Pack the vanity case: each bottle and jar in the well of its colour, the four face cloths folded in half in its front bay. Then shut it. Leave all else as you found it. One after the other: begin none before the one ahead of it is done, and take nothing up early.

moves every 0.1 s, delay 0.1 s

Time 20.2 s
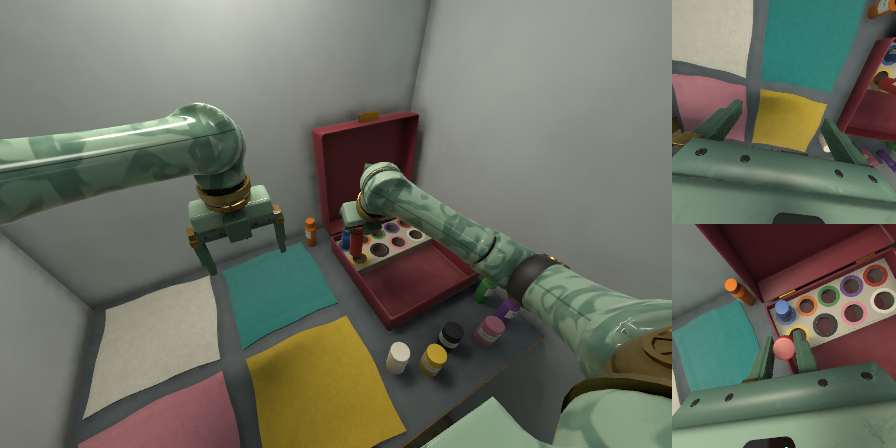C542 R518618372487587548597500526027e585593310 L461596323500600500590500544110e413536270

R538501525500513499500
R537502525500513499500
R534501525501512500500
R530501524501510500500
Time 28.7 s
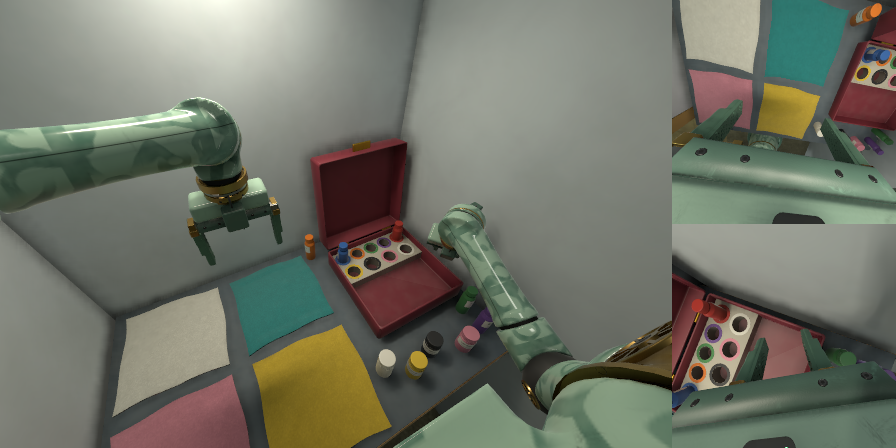C542 R581643369527585546586500449047e584618276 L458596329500600500590500544110e415534272

R512506479
R511507481500502500500e509501482
R511508482e511499483
R512509484
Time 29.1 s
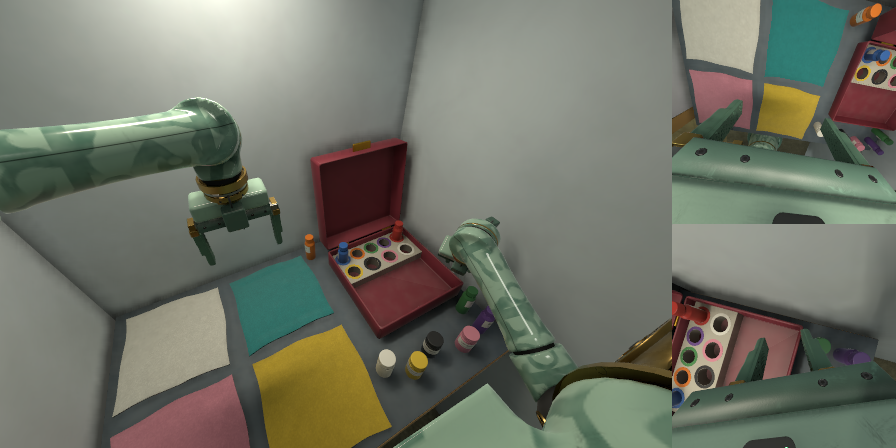C542 R586645360530585544582500443047e588618267 L458596329500600500590500544110e415534272

R513511486
R513512488
R513513489
R512513490
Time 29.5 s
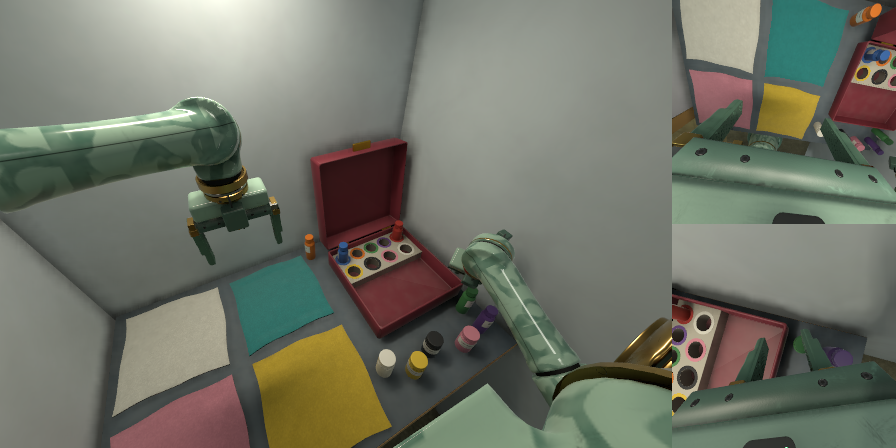C542 R593650354530585544582500443047e592617260 L458596329500600500590500544110e415534272

R508512493
R504510496
R501506499
hold
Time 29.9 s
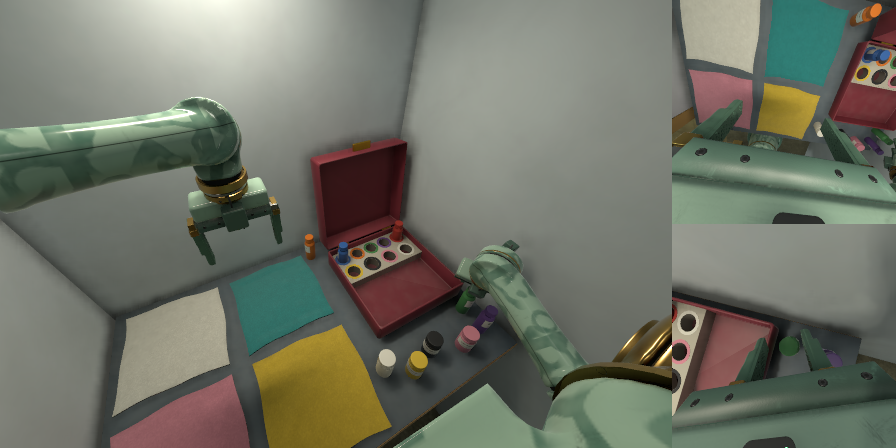C542 R595654352530585544582500443047e593617257 L458596329500600500590500544110e415534272

hold
hold
R500506498500500500497
R499510496500500500496
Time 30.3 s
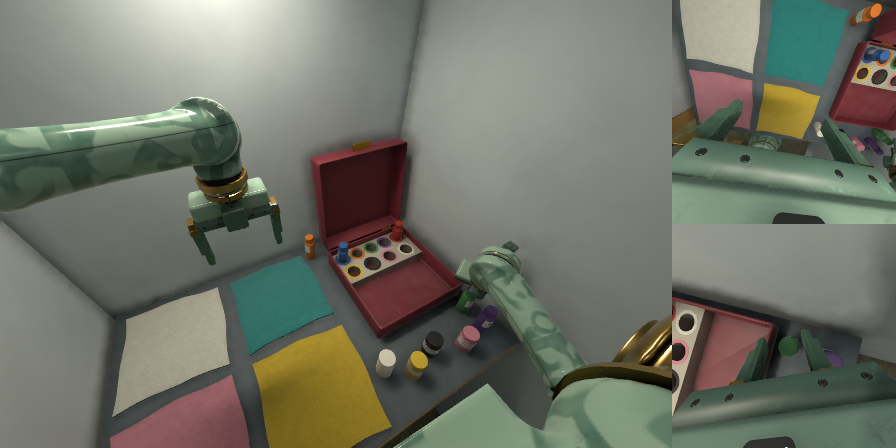C542 R595655352530585544582500443044e593617257 L458596329500600500590500544110e415534272

R499513496
R500514498
R500513499
R500511500
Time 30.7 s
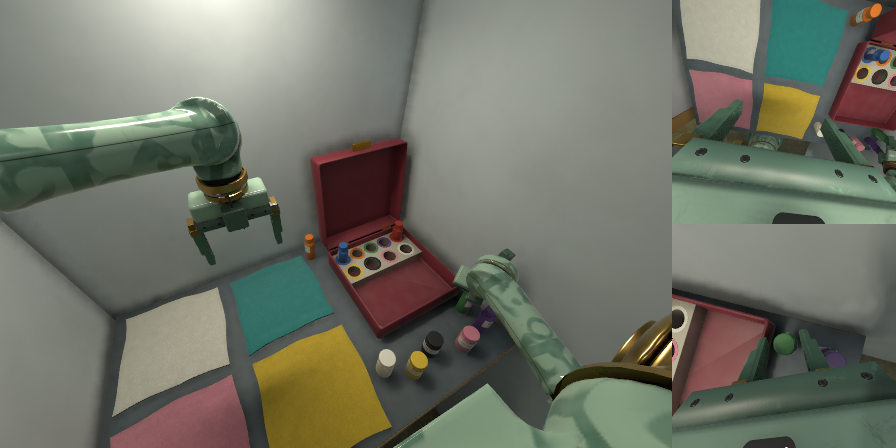C542 R595660351530585544582500443043e593617256 L458596329500600500590500544110e415534272

R500507500
hold
hold
R500500499500500500495
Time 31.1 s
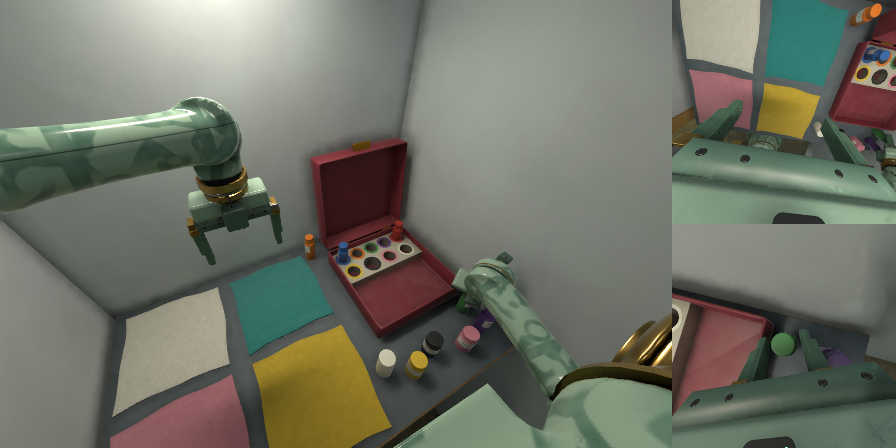C542 R595662351530585544582500443043e593617256 L458596329500600500590500544110e415534272

hold
R500501500500500500495
hold
R500501500500500500495
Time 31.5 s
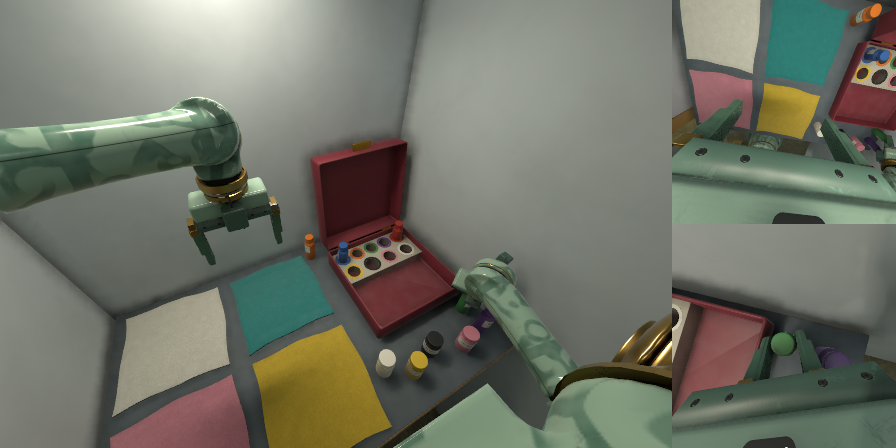C542 R595662351530585544582500443033e593617256 L458596329500600500590500544110e415534272

hold
R500501500500500500495
hold
hold
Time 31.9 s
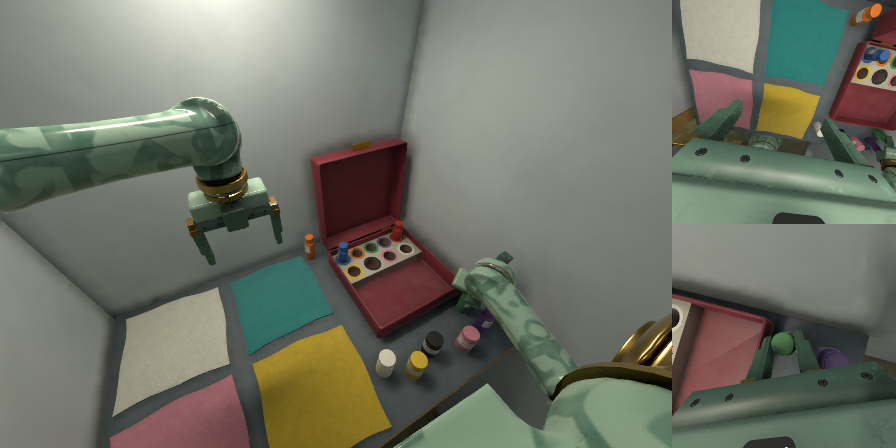C542 R595661351530585544582500443028e593617256 L458596329500600500590500544110e415534272

R500502500500500500495
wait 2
R499498500e503498501
R499492500
R500484499
R499478499
